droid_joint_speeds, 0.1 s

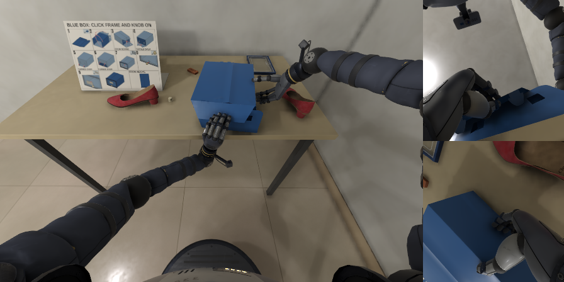R joints 103 38 -118 63 133 -47 103, 723 -191 95, 28 90 -34, 26 -42 -87, 80, tips 17 -4 124, 21 92 126, 4 91 125, -13 93 122, -28 92 108. L joints 45 3 -76 47 -141 -101 148, 539 -52 91, 59 -39 71, 74 -9 -66, 0, tips 15 -40 124, 22 -50 125, 3 -51 125, -14 -51 121, -28 -49 109. Torso joints 512. Base. Head 0 50. Camera 126 1 459, 64 0 -76, 0 -100 0

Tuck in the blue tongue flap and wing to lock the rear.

[-0.19, 0.13, 0.19, -0.04, 0.17, 0.00, -0.26, 0.30, -0.008, 0.011, 0.007, 0.000, 0.000, 0.000, 0.000, 0.000, 0.000, 0.000, 0.000, 0.000, 0.000, 0.000, 0.000, 0.01, -0.10, -0.01, -0.08, 0.00, 0.00, -0.03, 1.00, 0.000, 0.000, 0.000, 0.000, 0.000, 0.000, 0.000, 0.000, 0.000, 0.000, 0.000, 0.000, 0.000, 0.000, 0.000, 0.000, 0.000, 0.000, 0.00, 0.00, 0.00]
